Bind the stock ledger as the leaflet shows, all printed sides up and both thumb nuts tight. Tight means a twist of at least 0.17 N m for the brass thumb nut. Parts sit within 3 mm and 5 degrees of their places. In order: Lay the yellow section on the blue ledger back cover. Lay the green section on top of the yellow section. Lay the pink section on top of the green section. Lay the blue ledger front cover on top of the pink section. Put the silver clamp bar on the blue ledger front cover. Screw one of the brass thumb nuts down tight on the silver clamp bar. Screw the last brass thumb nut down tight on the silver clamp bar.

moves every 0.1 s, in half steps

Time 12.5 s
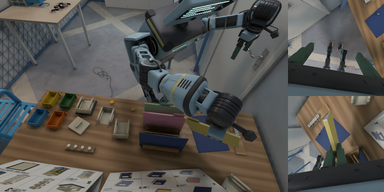C552 R581639315535592514450532420007e515608365 L632622419500600500421500439110e667602479

R537510504516532490500
R530512513516532492500
R520516523519532493500
R517518532520532495500
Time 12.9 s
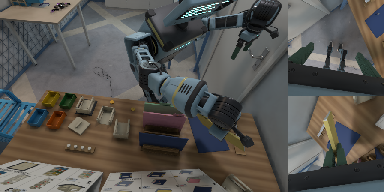C552 R588642318545588516434544439007e512611364 L632622419500600500421500439110e667602479

R513520538520532495500
R512522542521530495500
R509524545523530494500
R510526547523530494500
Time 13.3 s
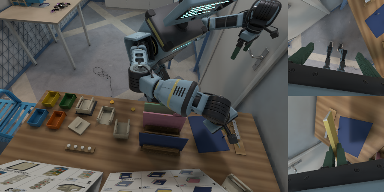C552 R591647326552584517425555464007e502613363 L632622419500600500421500439110e667602479

R511528545523530492500
R511532538523528492500
R508532529521526493500e468512500
R505520515513516495500e482504502
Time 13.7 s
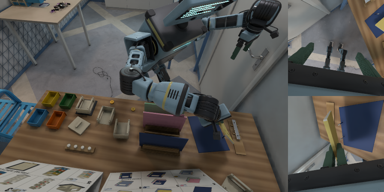C552 R594654335561577518423563490007e493616363 L632622419500600500421500439110e667602479

hold
R501500502
hold
R503502501499500498500
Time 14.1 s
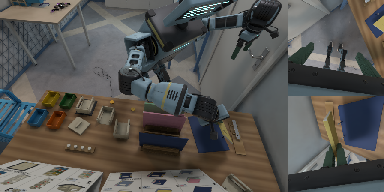C552 R594655335562577518423563493007e493616363 L632622419500600500421500439110e667603479

R513520500499500496500
R523538499496502495500
R519542500
R508532499
